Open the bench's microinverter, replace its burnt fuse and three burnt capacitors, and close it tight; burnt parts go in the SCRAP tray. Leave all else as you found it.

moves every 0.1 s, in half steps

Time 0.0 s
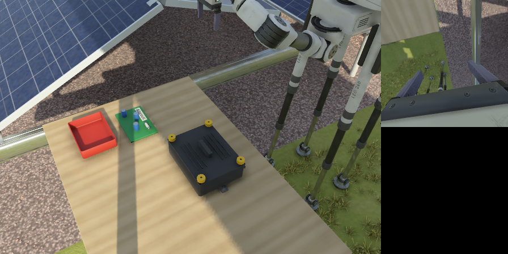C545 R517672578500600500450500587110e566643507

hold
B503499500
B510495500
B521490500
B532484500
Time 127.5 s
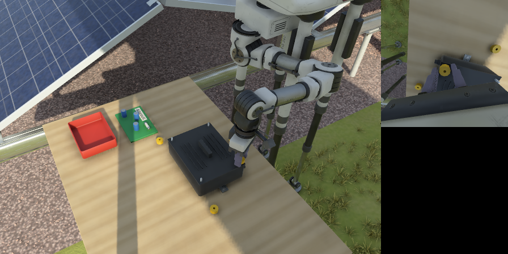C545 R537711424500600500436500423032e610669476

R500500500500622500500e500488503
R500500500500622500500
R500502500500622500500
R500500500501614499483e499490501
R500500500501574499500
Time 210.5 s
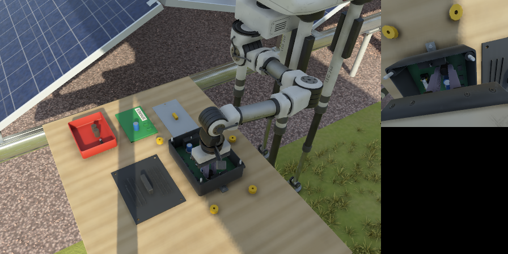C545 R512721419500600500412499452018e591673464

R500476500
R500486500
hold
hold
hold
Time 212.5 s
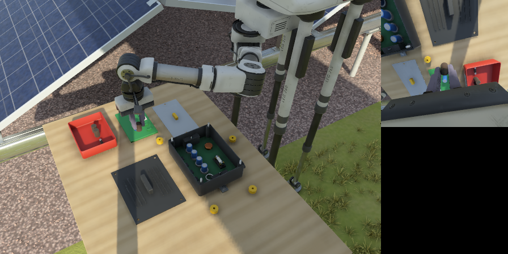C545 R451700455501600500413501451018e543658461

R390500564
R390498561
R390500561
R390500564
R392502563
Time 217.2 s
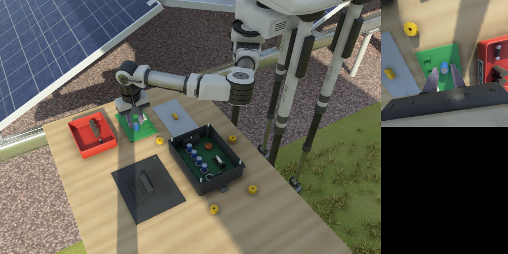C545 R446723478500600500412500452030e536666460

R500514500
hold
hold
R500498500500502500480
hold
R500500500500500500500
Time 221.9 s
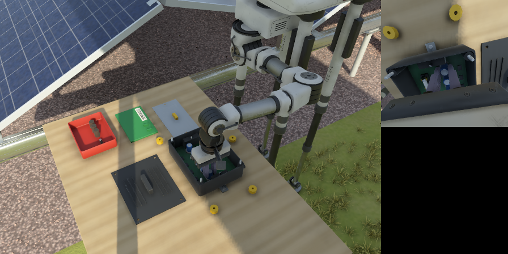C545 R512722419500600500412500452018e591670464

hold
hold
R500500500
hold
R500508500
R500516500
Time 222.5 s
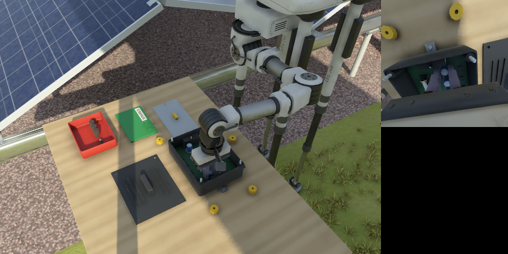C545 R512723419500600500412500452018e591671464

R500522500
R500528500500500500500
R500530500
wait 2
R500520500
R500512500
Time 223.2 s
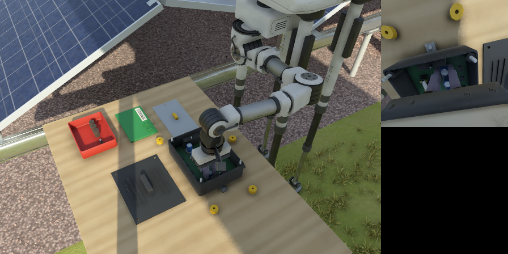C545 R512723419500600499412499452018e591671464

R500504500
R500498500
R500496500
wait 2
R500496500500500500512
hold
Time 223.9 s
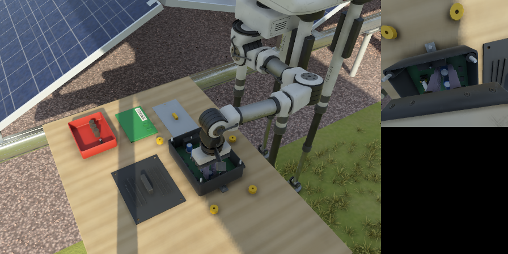C545 R512723419500600500412499452018e591671465

hold
R500498500
hold
hold
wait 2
R500480500
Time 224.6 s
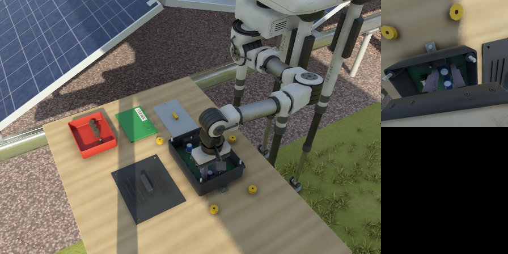C545 R512722419500600500412500452030e591671464

R499456501
R493428516
R487416534500500500497
R475428564
R465452587501500499500
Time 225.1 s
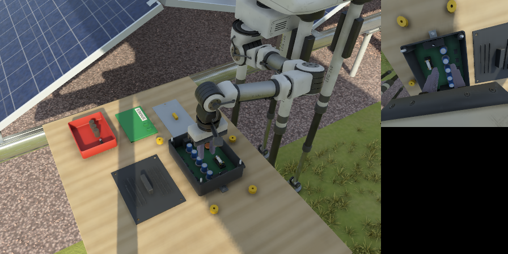C545 R509706426499600499412499452030e590662466

R459478602
R457494607
R457500610
R455502612
R455502612
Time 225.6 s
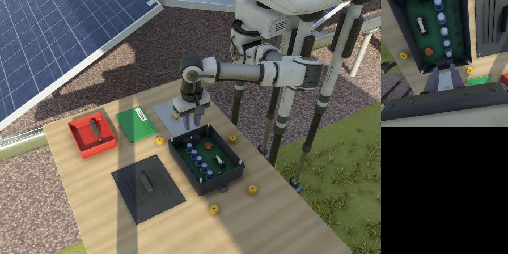C545 R498703454500600499412500452027e588657467

R455502612
R454500610
R455504609
R458514606e442496486
R462528599e436518478
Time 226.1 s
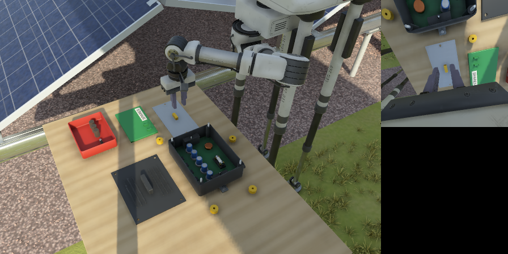C545 R486705486500600499412500452027e575652464

R470548573e446526479
R480564547
R492558523
R499540507
R499520499
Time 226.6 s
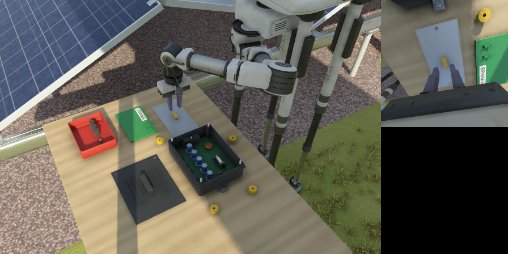C545 R482717495500600500412500452027e566658461

hold
hold
hold
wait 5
R500516500
R501534499
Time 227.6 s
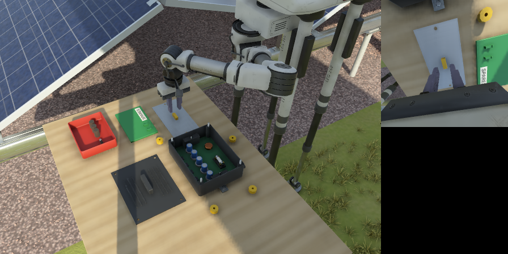C545 R482720495500600500412500452027e566659460

R500542500
R500540500
R500534500
R500526500
R500514500
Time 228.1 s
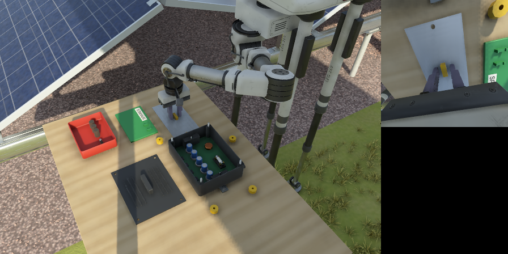C545 R482729495500600500412500452027e566663459

hold
hold
R500500500500500500473
hold
hold
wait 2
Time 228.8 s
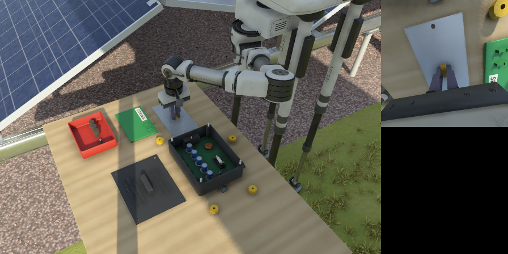C545 R482729495500600500412500452011e566663459

hold
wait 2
R500476500
R501448499
R504414490
R511394477
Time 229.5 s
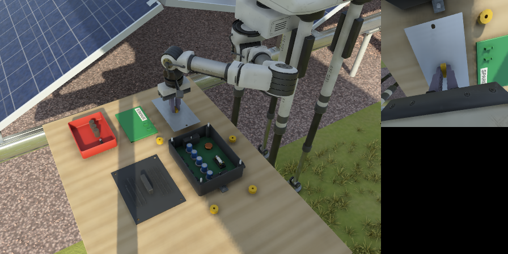C545 R483716493500600500412500452011e567659460

R522400450
R534422425
R545456402
R552482389
R554496384
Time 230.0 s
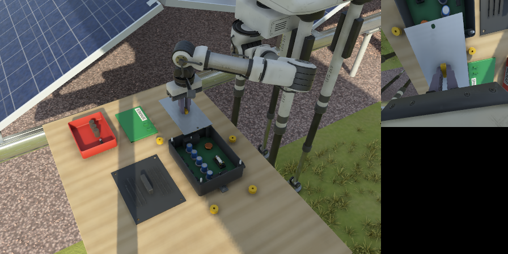C545 R493702470500600501412500452011e582658464

R553500382
R552502384
R552506387
R548518397e526514508
R540530414e517492511
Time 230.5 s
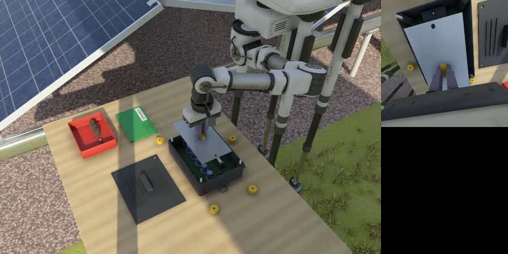C545 R506703443500600501412500452011e592663466

R524536445e513488509
R509532478
R501522496
hold
hold
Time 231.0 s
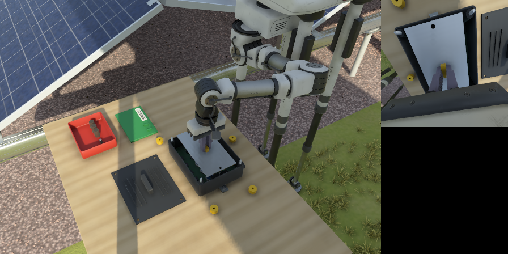C545 R509710436500600500412500452011e594663468

hold
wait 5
R500512500
R501524499
R501530499
R500526500
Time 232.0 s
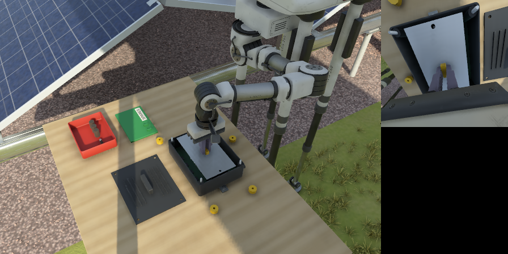C545 R509713436500600500412500452011e594665467

R500522500
R500516500
R500508500
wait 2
R500502500500500500517
hold
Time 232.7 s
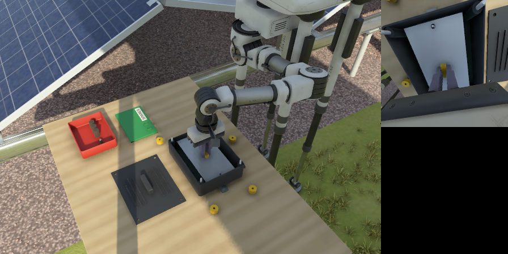C545 R509718436500600500412500452011e594667467

hold
hold
hold
hold
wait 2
R499478499
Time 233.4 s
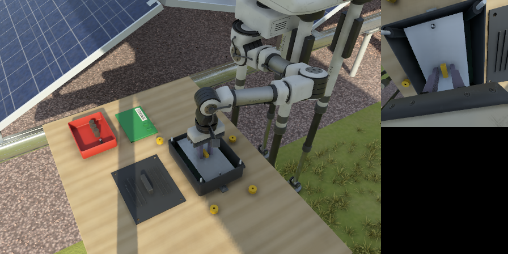C545 R509718436500600500412500452028e594667467

R494454497
R474436489
R451434476500500500504
R421450461
R401474451
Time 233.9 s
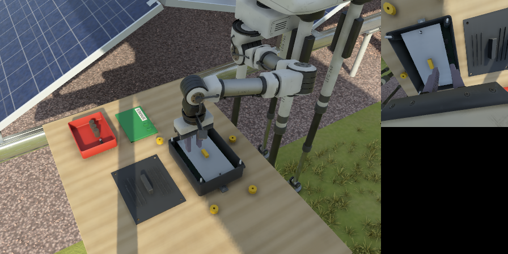C545 R496703430500600500412500452029e583660464

R388490444
R385498444
R385508444
R391518447
R412540456
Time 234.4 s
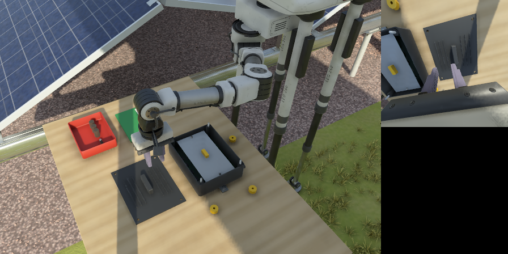C545 R467705416500600501412501452032e549661459

R437558468
R468558481
R488544492
R500524497
R500508500499500501500
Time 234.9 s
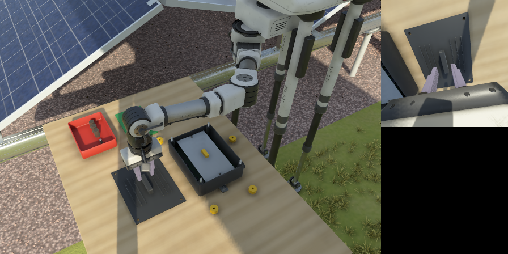C545 R461715413500600500412500452032e539667459

R500502500
hold
hold
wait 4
R500518500
R501536501
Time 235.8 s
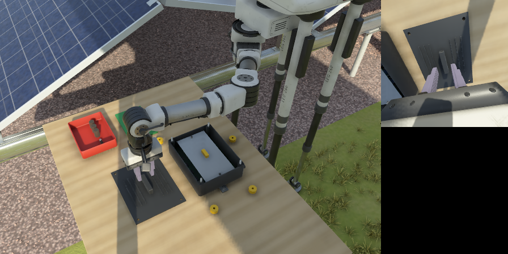C545 R461717413500600500412500452032e540668459

R501546501
R500544500
R500538500
R500530500
R500516500
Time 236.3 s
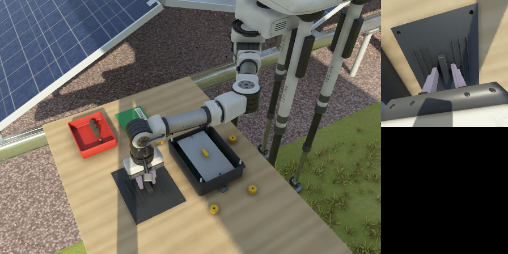C545 R461727413500600500412500452032e541673457

hold
hold
R500500500500500500475
hold
hold
hold
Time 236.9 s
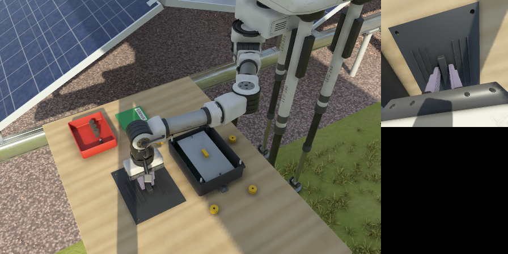C545 R461728413500600500412500452015e541673457

hold
hold
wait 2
R500480500
R501456501
R504420504
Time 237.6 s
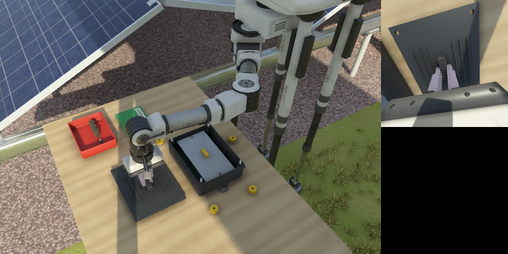C545 R462722414500600500412500452013e541672458

R513396507
R533394515
R555408527
R578438537
R595466545
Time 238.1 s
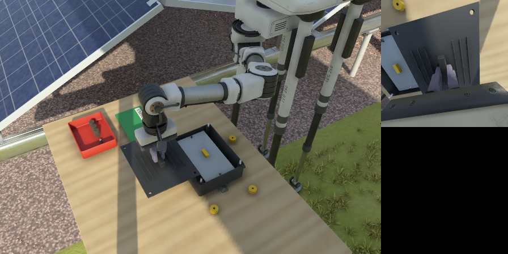C545 R475701420500600499412499452013e552660459

R603488551
R605496552
R605500552
R602504549501500499500
R589508542
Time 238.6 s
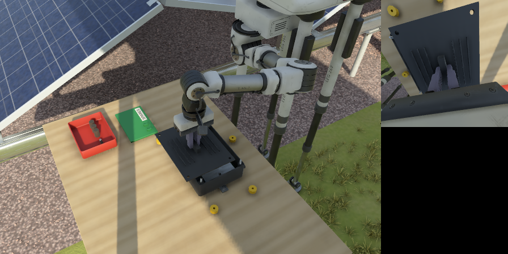C545 R502700432500600499412499452013e583658464

R569512535
R540518521
R516520509
R504512501
hold
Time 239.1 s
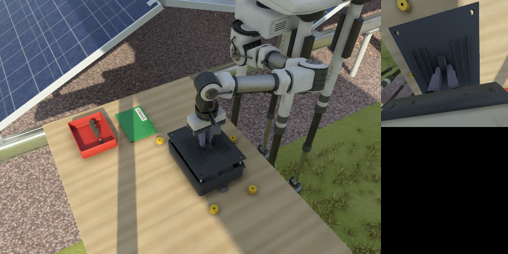C545 R509704436500600500412500452013e593660468

R500498500
hold
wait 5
R501508501
R501518501
R500522500
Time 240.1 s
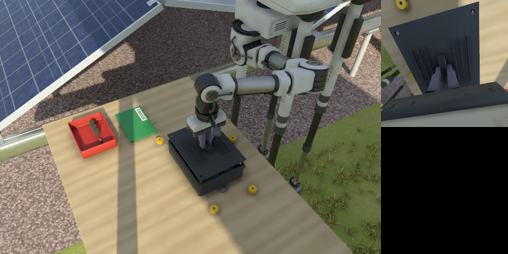C545 R509707436500600500412500452013e594662468

R500522500
R500520500
R500516500
R500508500
hold
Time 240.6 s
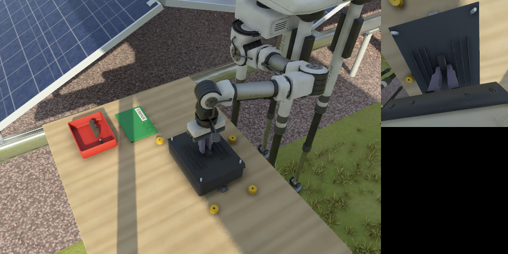C545 R509712436500600500412500452013e594664467

hold
R500502500500500500519
hold
hold
hold
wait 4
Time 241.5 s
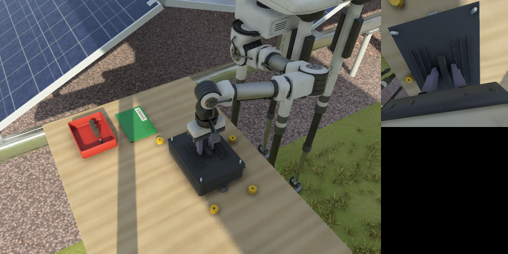C545 R509712436500600500412500452032e594664467

R500484500500498500500
R503468500500492500500
R514462491500464500500
R529466478500434500500
R547476462500412500500
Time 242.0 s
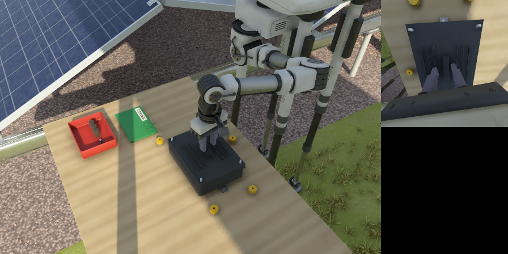C545 R512705434500600500427500432032e595660469

R562486451500400500500
R572494444500394500500
R576498442500394500500
R577500441500394500500
R576504442500394500500
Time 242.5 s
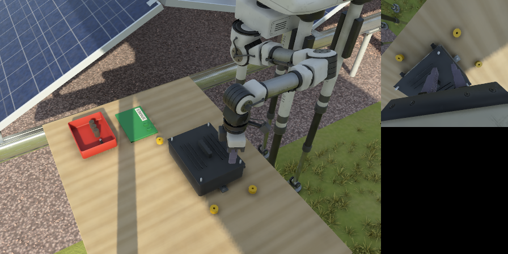C545 R530703419500600500513500401032e602655475

R568512448500396500500
R557524454500396500500
R546540463499394499500
R536552473499396499500e510514501
R522558485500408500500e513532495
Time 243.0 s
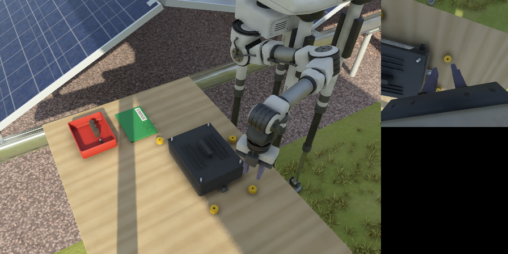C545 R544710409500600500584500446032e605655477

R510558493500424500500e508530494
R501544496500448500500e504520496
R500528500499468499500e501508499
R500514500499484499500
R500504500
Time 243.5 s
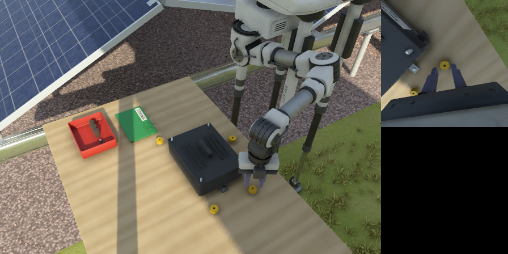C545 R546721407500600500600500496032e606659476

hold
hold
hold
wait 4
R500506500500486500500
R500514500501474501500
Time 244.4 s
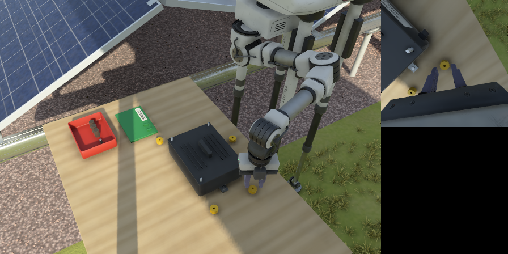C545 R546722407500600500600500503032e606659476

R500524500501474501500
R500528500500480500500
R500528500
R500522500
R500514500
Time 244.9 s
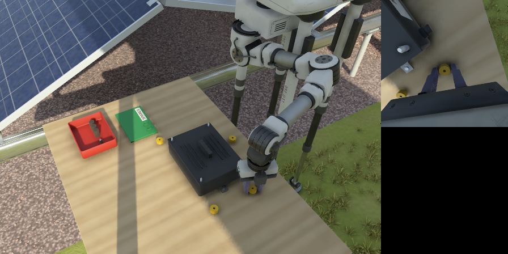C545 R546729407500600500599500515032e606662475

hold
hold
R500500500499500501483
hold
hold
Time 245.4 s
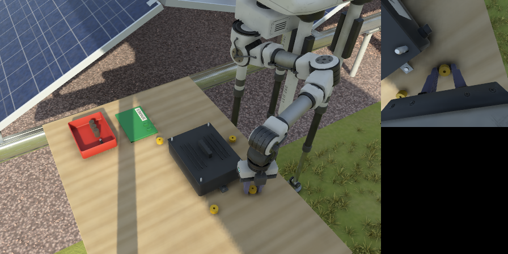C545 R546729407499600500599501515028e606662476

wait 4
R500500500500500500490
hold
hold
R500482500
R500462500500496500500
R501448501500474500500
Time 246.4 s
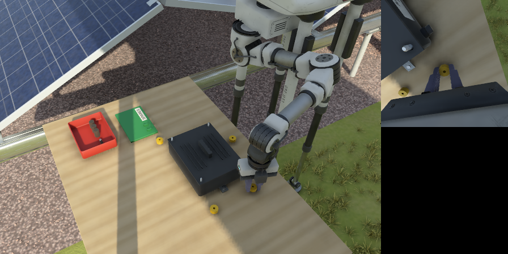C545 R546725407499600500599501516023e606660476

R500442503501446499500
R499430504501420499500e495474506
R493422507500404500500e497480506
R491426516500396500500e499484507
R484434526500394500500e500490506
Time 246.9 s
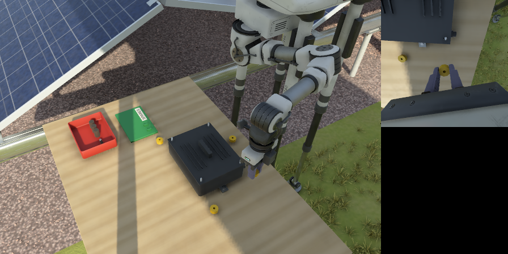C545 R545707409500600500564500577023e605653478

R476454540500396500500e505488510
R470474552501402501500e507490510
R469490553501414501500e510500507
R473502546503430500500e507498507
R483508530501452499500
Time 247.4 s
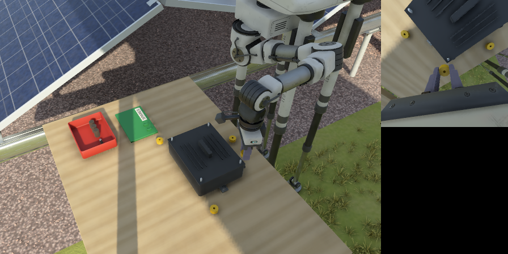C545 R538700421500600500487500599023e607651480

R491508516500470500500
R497506506
hold
R500500500500500500500
hold
R500500500
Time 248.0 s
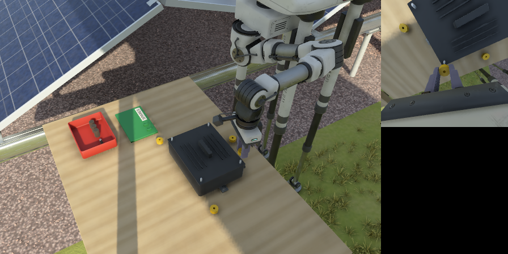C545 R537702423500600500474500596023e607650481

hold
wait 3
R500516500
R500532500500502500500
R500538500
R500532500
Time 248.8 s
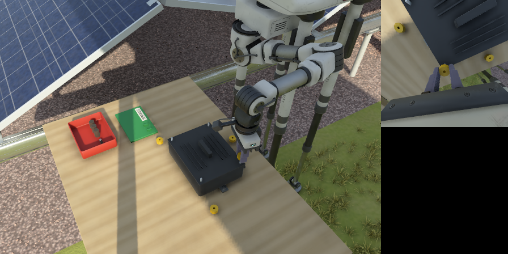C545 R537708423500600500475500597023e608652481

R500526500
R500520500
R500512500
hold
hold
R500502500500550500500
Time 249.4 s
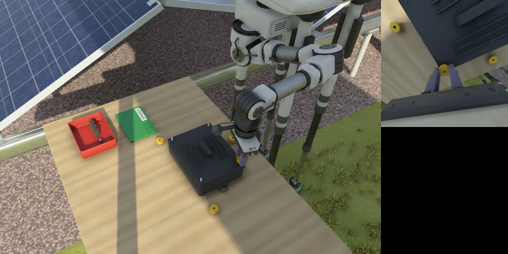C545 R537711423500600500475500597023e608654480

R500502500500600500500
R500502500500622500500
R500502500500624500500
R500502500500624500500e502536489
R500502500500624500500
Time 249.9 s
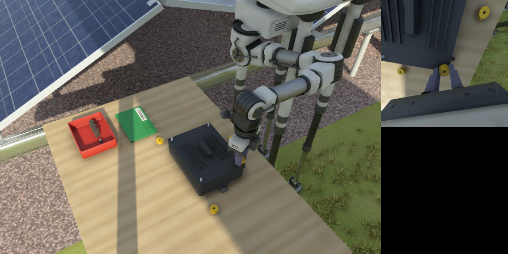C545 R537711423500600500560500580023e609661478

R500502500500624500500
R501502501500624500500
R501502501500624500500
R501502501500624500500
R501502501500624500500e499502499
